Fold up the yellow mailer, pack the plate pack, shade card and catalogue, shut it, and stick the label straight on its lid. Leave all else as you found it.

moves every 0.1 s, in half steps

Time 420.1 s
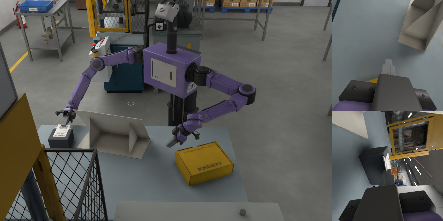C535 R350788621498512401500401488000e398717704 L515765552440580504506499600000e620704588

R499474496
R501454494
R501440494
R500428497e492448539
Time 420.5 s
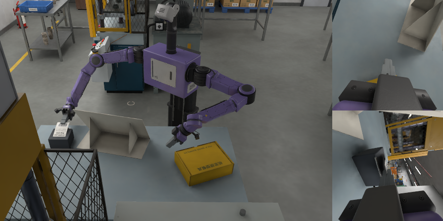C535 R350782621497513401501401487000e396711707 L515765551440580504506499600000e620704588

R500420497
R500416497
R502420499
R502444499
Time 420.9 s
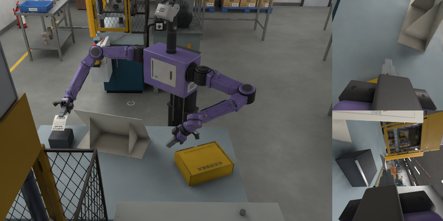C535 R350767620497513401501401487000e396701715 L515765552440580504506499600000e620704588

R502474499
hold
hold
hold
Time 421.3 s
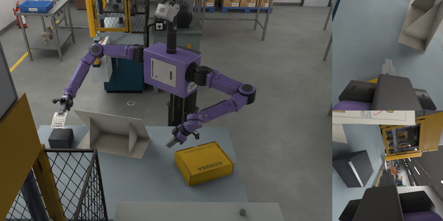C535 R350764620497513401501401487000e396699716 L515765551440580504506499600000e620704588

R499468476500506500500
R499436450500510500500
R502412430500514500500
R502410428500516500500
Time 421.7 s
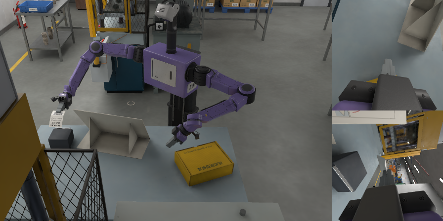C535 R350755613492513401500401487000e396694716 L515765552440580504506499600000e620704588

R500410429500516500500e504470499
R499412430500516500500
R500412432500516500500
R500410432500516500500
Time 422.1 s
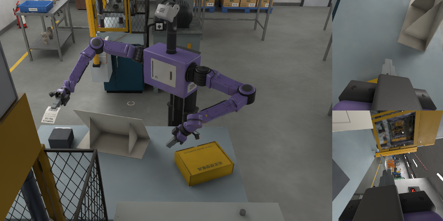C535 R350738600482513402499401487000e397689715 L515765552440580504506499600000e620704588

R500410429500516500500
R500410429500516500500
R500412429500516500500
R500416434500516500500
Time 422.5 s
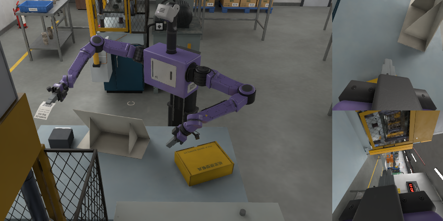C535 R350722587472513405497401487000e398684710 L515765551440580504506499600000e620704588

R500442454
hold
hold
hold
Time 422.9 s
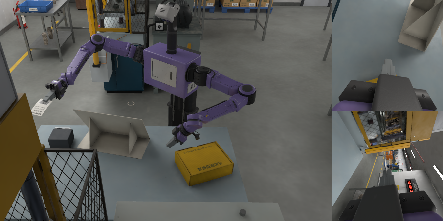C535 R350715581468513406497401487000e400680705 L515765551440580504506499600000e620704588

hold
hold
R502500499500502500500 B499500505
B498500514
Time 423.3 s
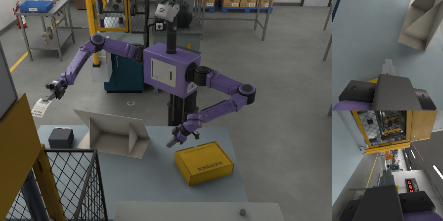C535 R350715581468513406497401488000e400680705 L516765552440580504505499600000e621704589

B497500525
R503498498 B496500534
L504500499 B494500543
B493500551
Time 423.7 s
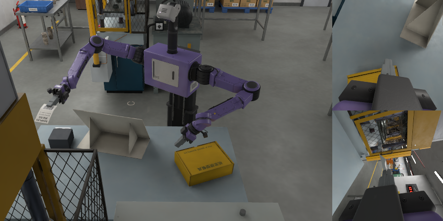C535 R362715566477513404498401487000e400679693 L529765552440580499496499600000e631704599

R503498501 B492500559
R503498501 B491499566
B491499571
R502498499 L503500501 B490499575
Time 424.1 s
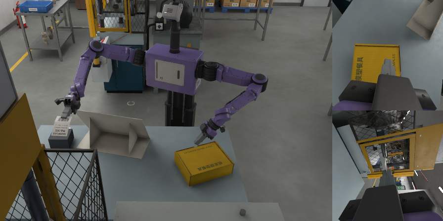C535 R391715539495513401500401487000e404679672 L557765558441580487477499597000e648704624

B489499579
R502500499 B489499582
B489499583
L500498502 B489499582
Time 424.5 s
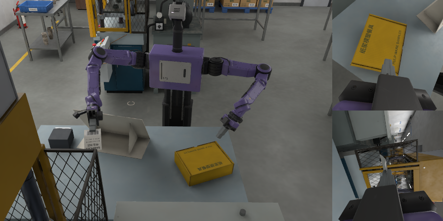C535 R433715515519513403503401488000e413679647 L590765573446580473455499589000e662704658

R498500500500498500500 B489499581
B490499578
B490499574
B490499569
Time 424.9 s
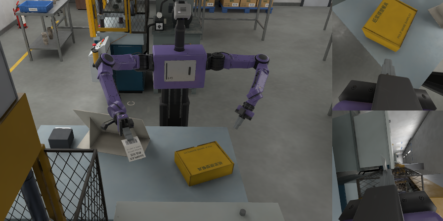C535 R478715501542513410506401489000e428680625 L617765594453580461435499576000e667704694

B491499563
R498498502 B493499556
L498500500 B494499548
B495500540
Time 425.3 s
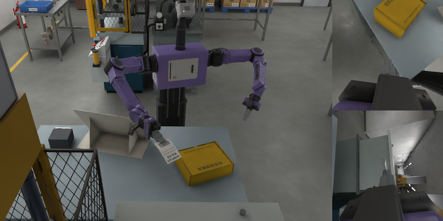C535 R512715498557513419508401490000e442680612 L634765614461579454423499564000e666704721

R496502499 L497500497 B496500531
R496500501 B497500521
L499500497 B498500511
R496500501 L499500497
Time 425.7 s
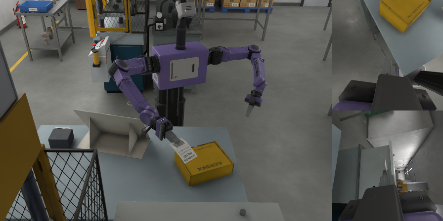C535 R526715499562513423509401491000e448680607 L639765622464580451419499559000e664704731

hold
hold
hold
hold
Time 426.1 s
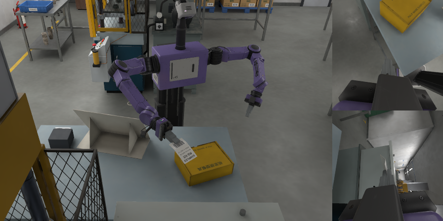C535 R525715499562513423509401491000e447680607 L639765622464580451419499559000e664704731

hold
R517518525500502500500 L483500475
R531540549500506500500 L468500448
R540556565500510500500 L457500430
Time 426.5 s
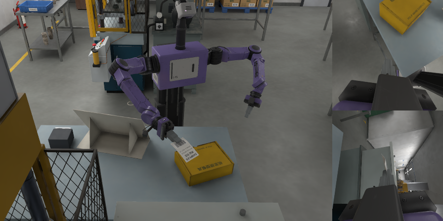C535 R528718503561513422508401491000e449677608 L636765618464580452419499559000e666704726

R540558567500512500500 L456500427500498500500
R540558567500510500500 L455500429
R539556569500510500500 L453498430
R539556569500510500500 L455500431
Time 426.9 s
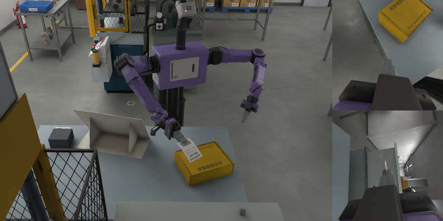C535 R535728515556512418508401490000e457670608 L628766605464580452419499558000e667704711

R541556570500510500500e548494490 L455500429
R541556570499510502500e549502488 L455500429498498499500
R543556570500510500500e552508485 L455498429
R541556570500510500500e561512483 L455498429
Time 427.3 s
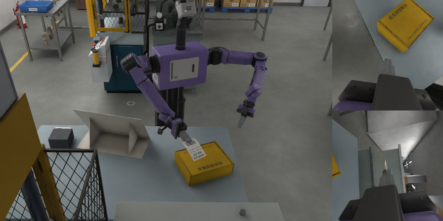C535 R542738528550513415508401490000e467670605 L620766592465580451418499558000e666704696

R541556570500508500500e563516484 L455498429499498502500
R544556569500508500500e565522485 L455500429
R544556569500510500500 L455500429
R544556569500510500500 L455500429
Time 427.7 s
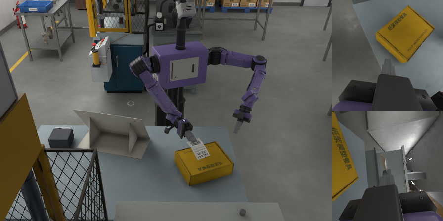C535 R550749541545512412507401490000e479673603 L612766579464579451418498557000e662704682

R541556570500510500500 L455500429498498499500e462506429
R541556570500508500500 L455500429e460510433
R541554570500508500500e575546497 L455500429e458510432
R541556570500510500500 L455498429e451508434
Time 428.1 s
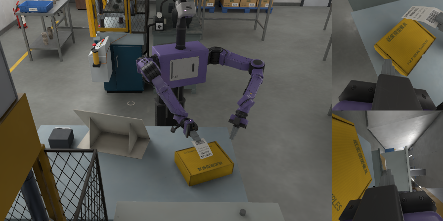C535 R558759553540512409506401489000e493680601 L603766565465579450418499557000e654705669

R540552565500510500500 L458500434
R527536544 L472498454500498500500
R513516522
hold
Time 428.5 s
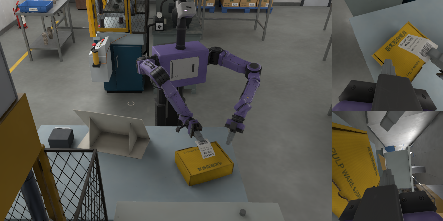C535 R563766562536512408506401489000e503686603 L598766556465580451417498556000e647706660

hold
hold
R500500500
hold
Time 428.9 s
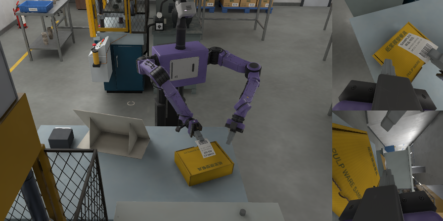C535 R563766562536512408506401489000e503686603 L598766556465579450417499556000e647706660

R500510500500502500500 L480510491
R497530497500504500500 L447526475
R497544497500506500500 L414540461500502500500e438524446
R495546496 L402548454e425528442
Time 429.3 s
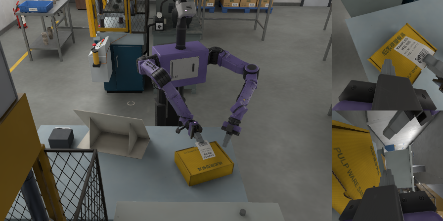C535 R563770562534512407506401489000e505690603 L590769553465579450417499556000e642707655

R497542497 L405546456e420530444
R498536499 L420540461e426526457
R499536502 L433536468
R501536503 L438536472
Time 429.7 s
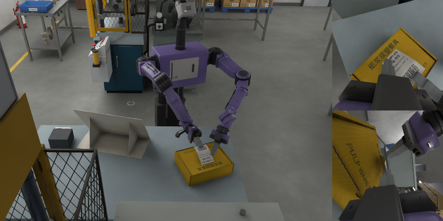C535 R562778562533512406505401489000e507696603 L575777545465580451418498557000e628713646

R501530503 L451536476
R500518500 L471536486
L491534495
L499530502
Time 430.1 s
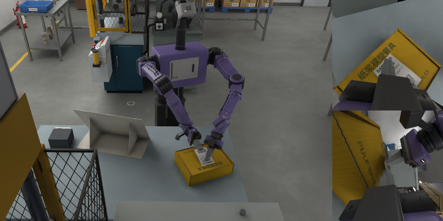C535 R562782562533512407505401489000e509699603 L568784542465580451418498557000e619717643

L502522501
L502514501
R499500504500500500515 L502512501501500498500
hold
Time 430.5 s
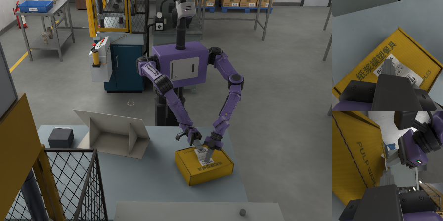C535 R563782561533513407505401489002e508700603 L568785542464579450418499557000e619717643

hold
R501500498
R499500502
R496500511
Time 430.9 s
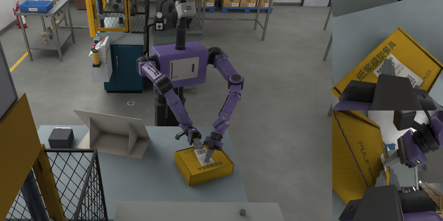C535 R562781562533512406506401489015e509699603 L568785542465579450418499557000e619717643

R491500524e500498500
R486500533e504496501
R483496541 Le497510501
R481490548
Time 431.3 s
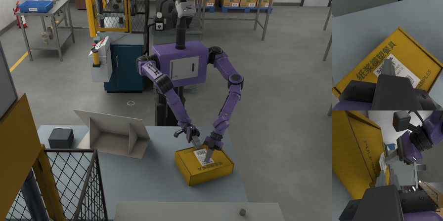C535 R560781568533512407506401489015e510698603 L568785542465579450418499557000e619717643

R481482553500500500515
R481470553
R485474541
R491484524
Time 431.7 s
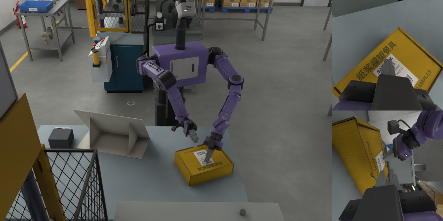C535 R557777578534512407506401489020e513693606 L568785542465579450418499557000e619718643

hold
R501500498
hold
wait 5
R503502497
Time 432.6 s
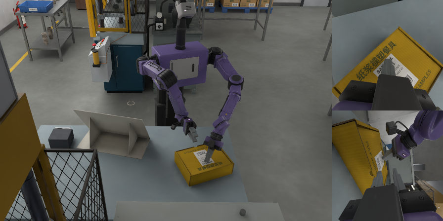C535 R556776579533512407505401489030e514692606 L568785542465579450418499557000e619718643

hold
hold
hold
R471482487500500500520 L503512499
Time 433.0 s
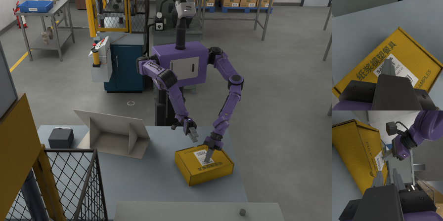C535 R556776579533512406505401489030e514693606 L568785542465579450418499557000e619718643

R441462475
R419446465e439434487 L502500501
R415446464e430434488 L498488506
R415446465e428434494 L493492519
